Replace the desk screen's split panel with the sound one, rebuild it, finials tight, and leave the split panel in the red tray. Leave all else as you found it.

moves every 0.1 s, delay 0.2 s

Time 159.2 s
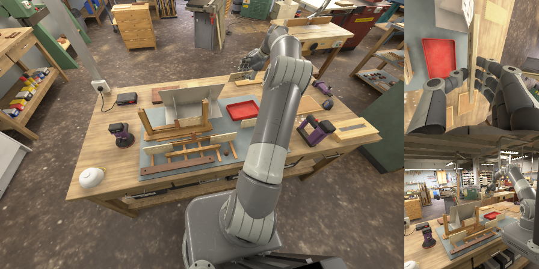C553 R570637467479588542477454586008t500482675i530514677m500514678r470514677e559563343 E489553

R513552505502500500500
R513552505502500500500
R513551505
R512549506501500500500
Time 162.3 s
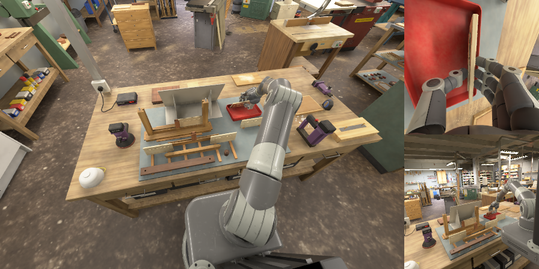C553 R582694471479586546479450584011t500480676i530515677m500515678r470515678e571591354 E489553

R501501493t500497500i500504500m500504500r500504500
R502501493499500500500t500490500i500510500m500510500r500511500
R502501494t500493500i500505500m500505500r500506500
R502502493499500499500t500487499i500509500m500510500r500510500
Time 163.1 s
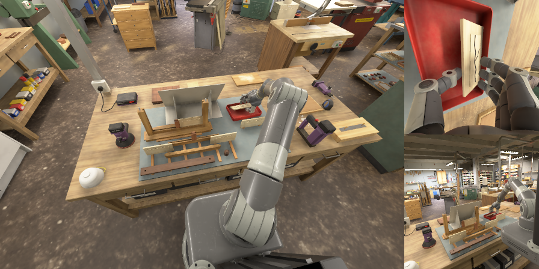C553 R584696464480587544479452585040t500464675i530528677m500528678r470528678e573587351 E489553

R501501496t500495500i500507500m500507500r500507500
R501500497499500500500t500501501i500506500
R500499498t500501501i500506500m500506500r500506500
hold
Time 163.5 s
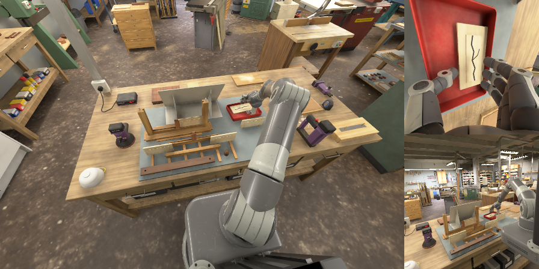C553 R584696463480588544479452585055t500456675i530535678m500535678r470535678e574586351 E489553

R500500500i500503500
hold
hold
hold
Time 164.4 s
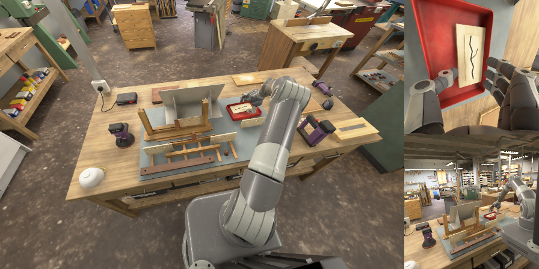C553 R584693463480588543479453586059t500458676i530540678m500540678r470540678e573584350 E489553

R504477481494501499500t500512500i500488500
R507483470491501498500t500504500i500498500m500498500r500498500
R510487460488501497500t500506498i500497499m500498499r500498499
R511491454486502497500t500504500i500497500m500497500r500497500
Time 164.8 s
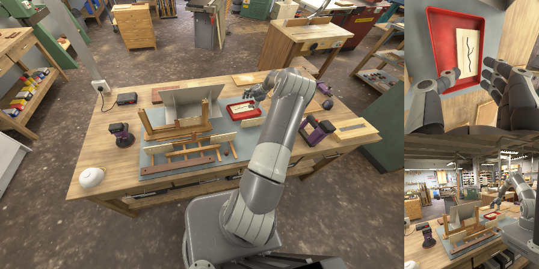C553 R586679457481590539479458588040t500467676i530530678m500530678r470530678e570572345 E489553

R511495452485502497500t500506499m500496500r500496500
R510500456486501497500t500511497i500494499m500494499r500494499
R509504462488501498500t500501500i500498500m500498500r500498500
R507506472491501498500t500503500i500498500m500498500r500498500
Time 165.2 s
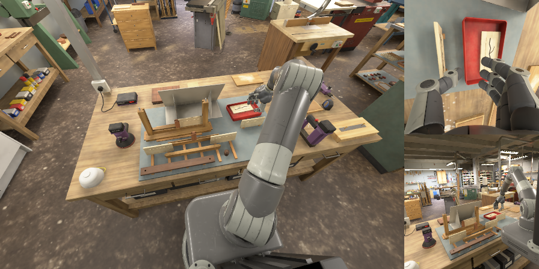C553 R590676439486596523480474594034t500471675i530528678m500528678r470528678e567564342 E489553

R504505483494501498500t500507498i500495499m500496499r500496499
R501503492496500499500t500497502i500500501m500500501r500500501
R500501498
Rt500494502i500503501m500502501r500502501
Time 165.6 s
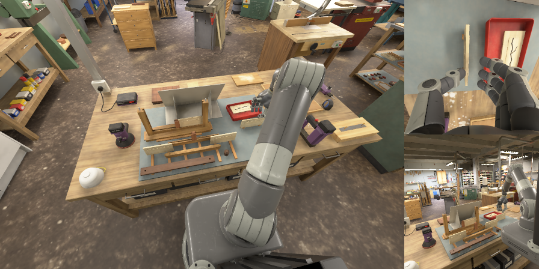C553 R593678426489599510481488597024t500477674i530523677m500524677r470524677e564561340 E489553

hold
R500501500
R500506500
R500512500500501500500
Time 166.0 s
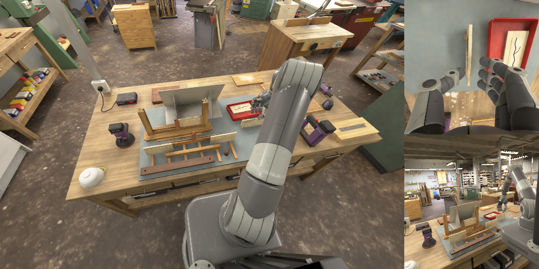C553 R593678426489599509480489597030t500472676i530526678m500526678r470526678e564562341 E489553

R500518500
R500523500
R500524499
R500522500
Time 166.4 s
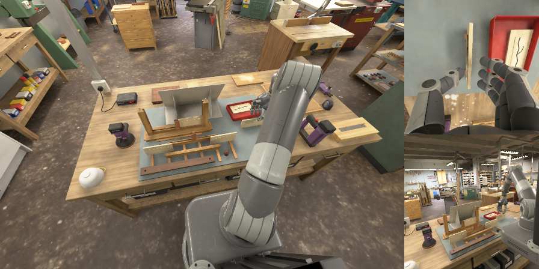C553 R593684426489599509481489598031t500472676i530526678m500526678r470526678e566565343 E489553

R500518500
R500512500
R500506500
hold
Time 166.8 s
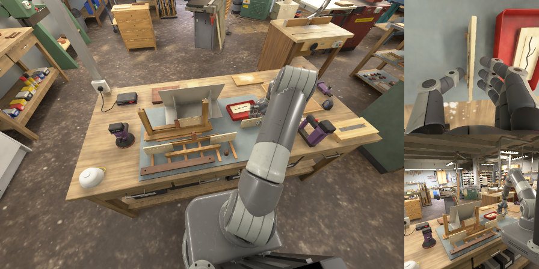C553 R593693426489599509481489598031t500472676i530526678m500526678r470526678e567569345 E489553

hold
Rt500504500i500495500m500496500r500496500
Rt500505500m500495500r500495500
Rt500505500i500494500m500495500r500495500
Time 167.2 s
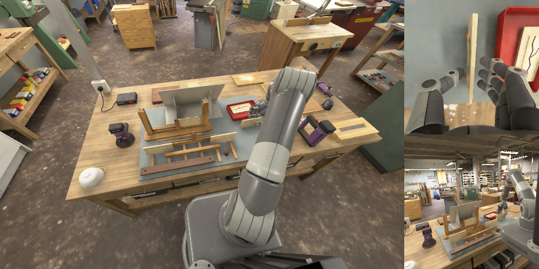C553 R593694426489599509481489598031t500472676i530526678m500526678r470526678e567570345 E489553

Rt500505500i500494500m500495500r500495500
Rt500505500i500494500m500495500r500495500
Rt500505500i500494500m500495500r500495500
Rt500505500i500494500m500495500r500495500
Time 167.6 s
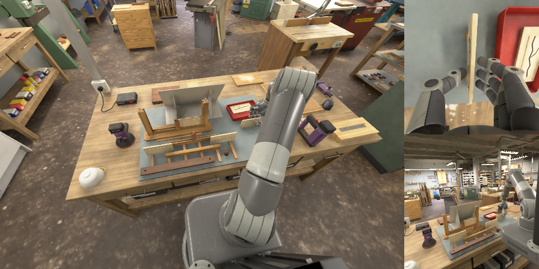C553 R593694426489599509481489598019t500477676i530519678m500520678r470520678e567570345 E489553

Rt500505500i500494500m500495500r500495500
Rt500500499i500499500m500495500r500495500
Rt500502499i500498499m500499499r500499499
Rt500509496i500495497m500497498r500497498
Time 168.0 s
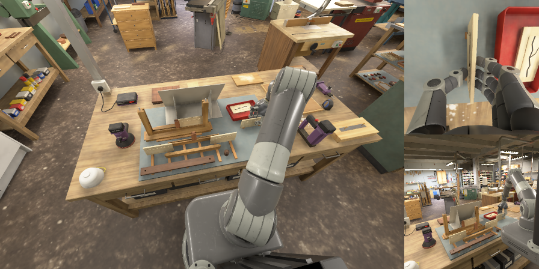C553 R593694426489599509481489598011t500480677i530514679m500515678r470515679e567570345 E489553

Rt500517493i500491496m500494497r500494497
Rt500521491i500489496m500491497r500491497
Rm500491497r500491497
R500499500
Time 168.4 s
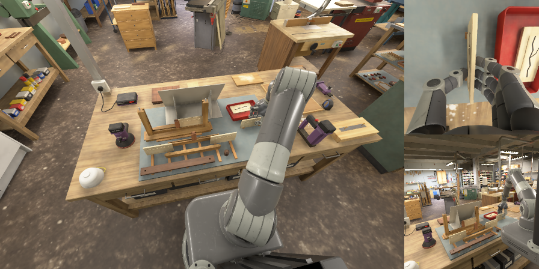C553 R593694426489599509481489598009t500481676i530513678m500514678r470514678e567570345 E489553

hold
hold
R500493500
R499485500
R496474499
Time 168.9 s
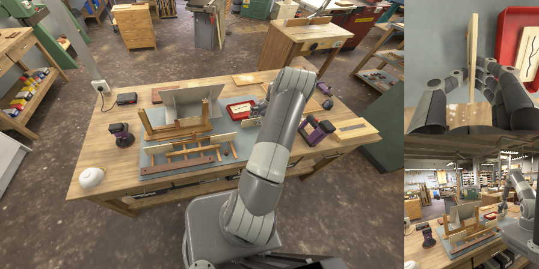C553 R593693426489599509481489598008t500482675i530513678m500514678r470514678e567569345 E489553

R490466497500500501500
R478462495499500502500
R468463493499500502500
R462463493499500502500
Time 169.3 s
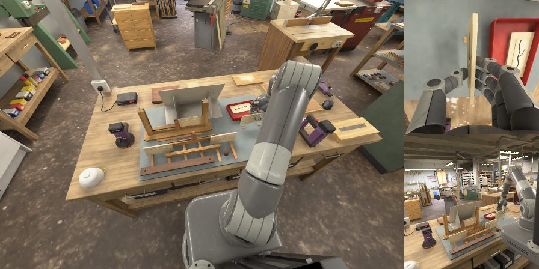C553 R590682425489599510482488598008t500482675i530513678m500514678r470514678e565563342 E489553

R460462493499500503500
R460461492499500503500
R460462492499500503500
R460462493499499503500
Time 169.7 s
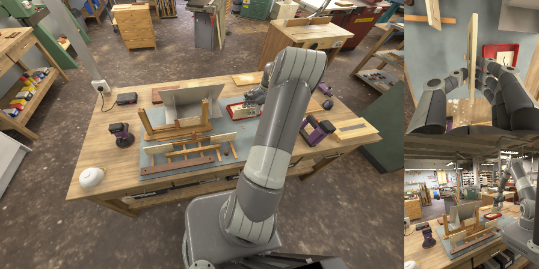C553 R574665422485599509482488598008t500482675i530513678m500514678r470514678e556552334 E489553

R460462493499499503500
R460462493499500503500
R460463492498500503500
R457468491499500503500
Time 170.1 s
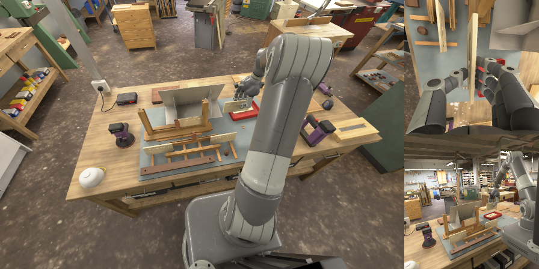C553 R554647418481598509482488598008t500482675i530513678m500514678r470514678e547540323 E489553

R453474491499500503500
R449483491
R447492490499500502500
R446498490499500503500
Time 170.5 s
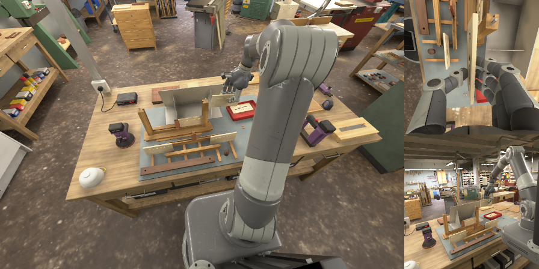C553 R533635414478597507483489598008t500482675i530513678m500514678r470514678e540535316 E489553

R447499490499499503500
R446499490499499503500
R445500489500500503500
R446499490500500502500
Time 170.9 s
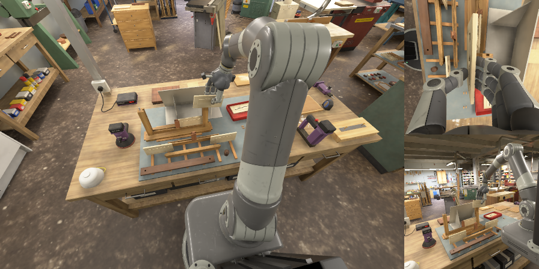C553 R509635409475597506482489598008t500482675i530513678m500514678r470514678e534533313 E489553

R446499489500500502500
R446500490499500503500
R446500490499500503500
R446499490500500503500
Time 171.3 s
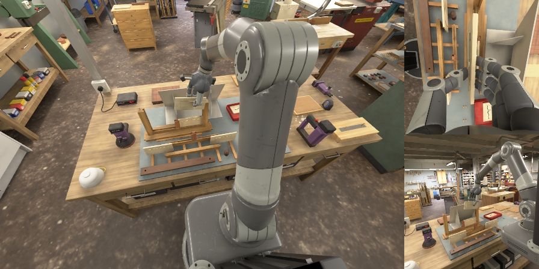C553 R488635405472596506483489598008t500482675i530513678m500514678r470514678e529532312 E489553

R446499490
R447499496500500502500
R449500505
R458501517500500502500
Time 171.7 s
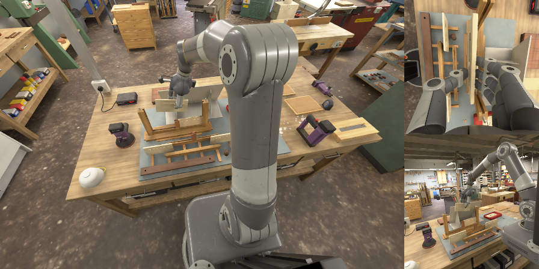C553 R461634402469595505483489598008t500482675i530513678m500514678r470514678e521534314 E489553

R469502524
R483506519
R492510510
R498507503
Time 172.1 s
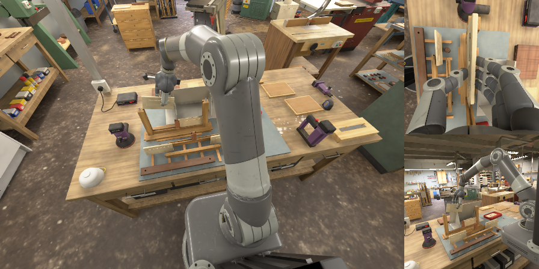C553 R447636409468595505483489598008t500482675i530513678m500514678r470514678e515540321 E489553

hold
hold
hold
R501502500501501500500
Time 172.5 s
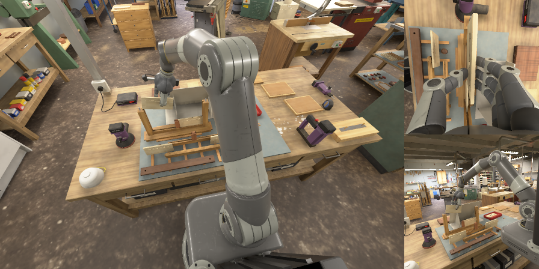C553 R446638410468594505483489598008t500482675i530513678m500514678r470514678e513542324 E489553

R501504500501502501500t500518492m500491496r500490496
R501506500501502501500
R501508500
R500509500
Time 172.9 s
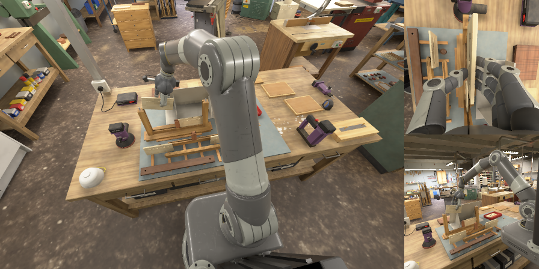C553 R446639410467594507485488598008t500482675i530513678m500514678r470514678e513542324 E489553

R500508500
R500505500
hold
hold
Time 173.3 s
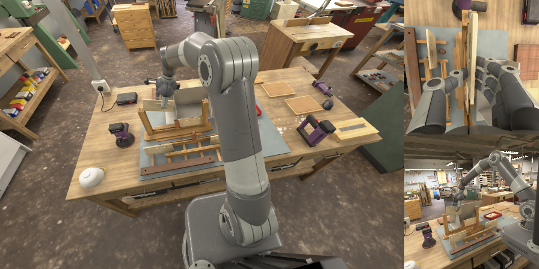C553 R446643410467594507486488598008t500482675i530513678m500514678r470514678e513543324 E489553

hold
R501506500
R501515500
R500525500499501500500
R499531500
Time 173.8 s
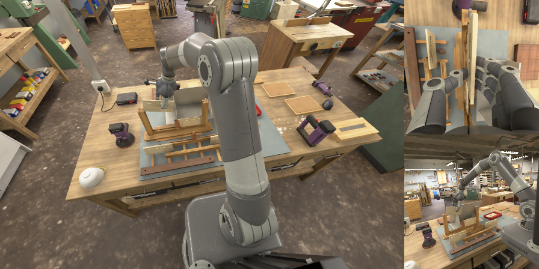C553 R446644411467594507486487598008t500482675i530513678m500514678r470514678e513543325 E489553

R500532499
R501527499
R501519500
R500513500500500499500
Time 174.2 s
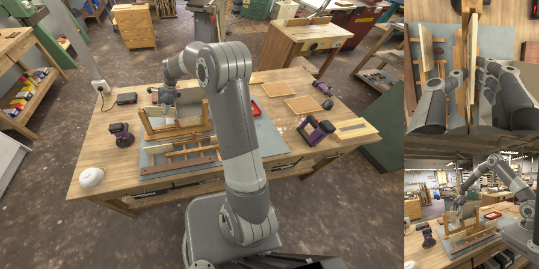C553 R446659410467594506486489598008t500482675i530513678m500514678r470514678e512547330 E489553

R499510500501500497500
R497507499501500496500
R497506499501500495500
R497505499501500494500
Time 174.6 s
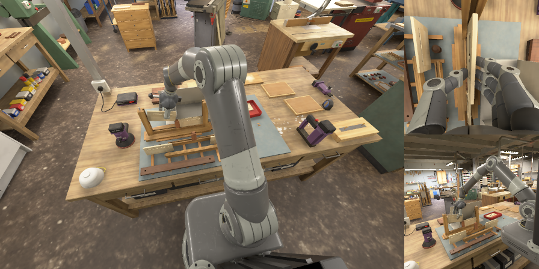C553 R446665410470595507486488598008t500482675i530513678m500514678r470514678e509549331 E489553

R498503500501500496500
hold
hold
hold
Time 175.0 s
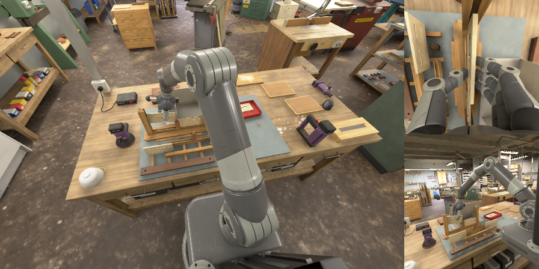C553 R445667410476597508485488598008t500482675i530513678m500514678r470514678e505550331 E489553

hold
R498502499501500498500
R497505499501500495500
R495508499501500493500
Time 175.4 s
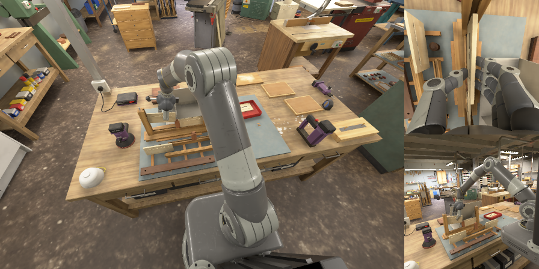C553 R445667410476597509485488598008t500482675i530513678m500514678r470514678e504550330 E489553

R495509499502500492500
R496510499502499493500
R498513499501500496500
R500520500
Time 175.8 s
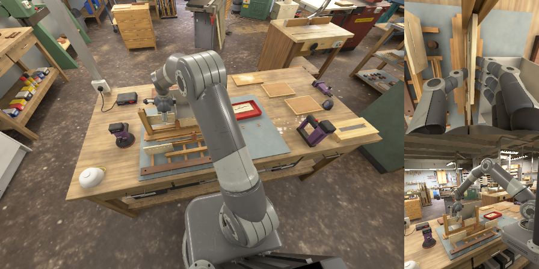C553 R444670410485598510484487598008t500482675i530513678m500514677r470514678e499552330 E489553

R500525500
R500524500
R500518500
R500512500
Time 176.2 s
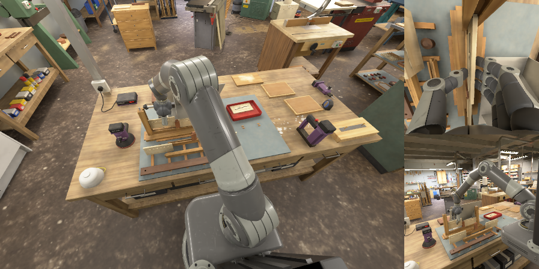C553 R443678410489599511483487598008t500482675i530513678m500514678r470514678e495557332 E489553

R500508499
R500505500
hold
hold
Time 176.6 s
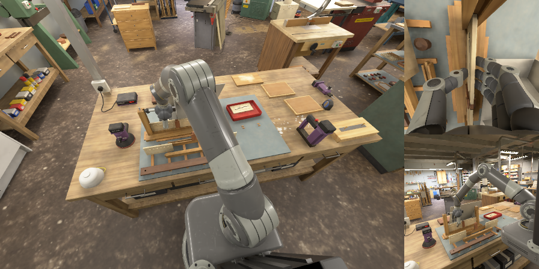C553 R443685410489599511483487598008t500482675i530513678m500514677r470514678e494559334 E489553

Rt500509497i500494498m500496499r500495499
Rt500499500i500499500m500499500r500499500
Rt500498500i500502500m500501500r500501500
Rt500498500i500503500m500503500r500503500
Rt500497500i500504500m500504500r500504500
Rt500492500i500511500m500509500r500509500
Rt500491500i500511500m500509500r500509500
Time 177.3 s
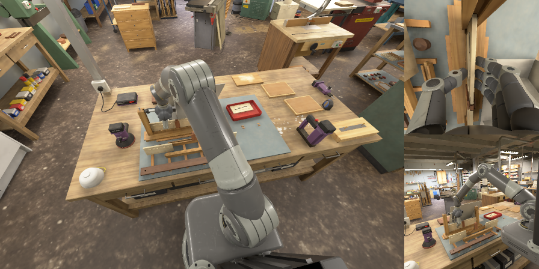C553 R443685410489599511483487598013t500479676i530515678m500516678r470516678e494560334 E489553

Rt500495500
Rt500498500i500504500m500504500
hold
R501497500
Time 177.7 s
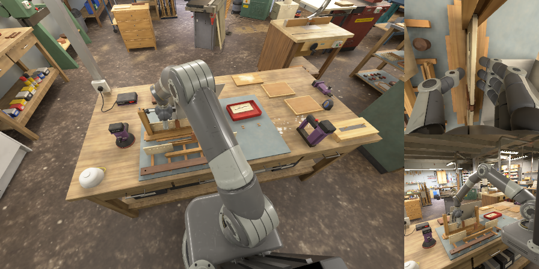C553 R443685410489599511483487598029t500472676i530526679m500524678r470525678e494560334 E489553

R501491500
R500481499
R500472499
R505470497500499499500t500497500i500502500m500503500r500503500
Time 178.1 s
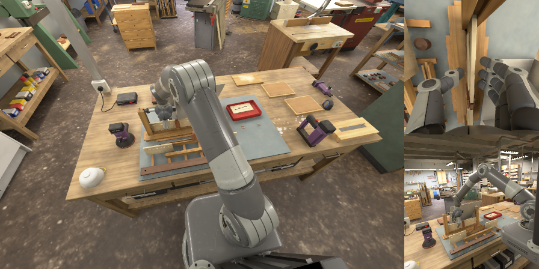C553 R443682410489599511483487598030t500472676i530526679m500526678r470526678e495557333 E489553

R515475494
R526482489499500498500t500498500
R535487484499500498500
R541493480499499497500
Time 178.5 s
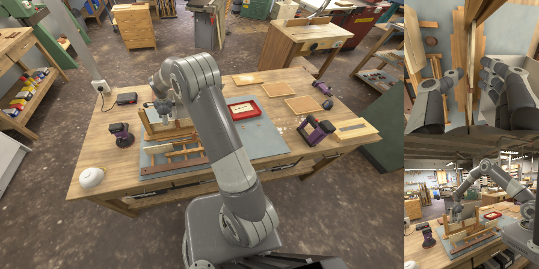C553 R446672408489599511482487598034t500470676i530527679m500527678r470527678e498552329 E489553

R544498479499499497500
R544501479499499497500
R545502480499500497500
R543502480499500497500
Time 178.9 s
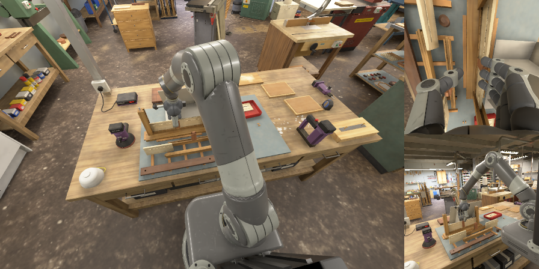C553 R465668399493599510481488597035t500470676i530528679m500528678r470529678e508541320 E489553

R539502482498500497500
R531501486498499497500
R521501490
R511501494
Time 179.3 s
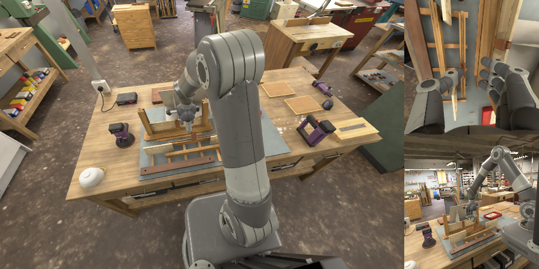C553 R482669392496599509480490598035t500470676i530528679m500528678r470529678e513537316 E489553

R504500498
hold
hold
R500500500
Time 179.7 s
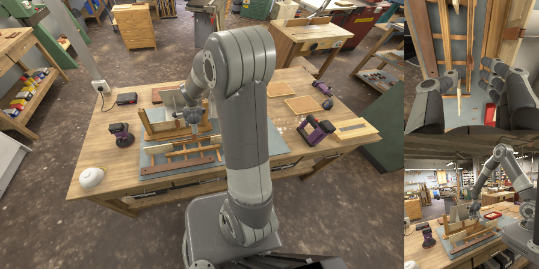C553 R488669389498600509479491597035t500470676i530528679m500528678r470529678e515535314 E489553

R500504500
R500510500
R500517500
R500523500
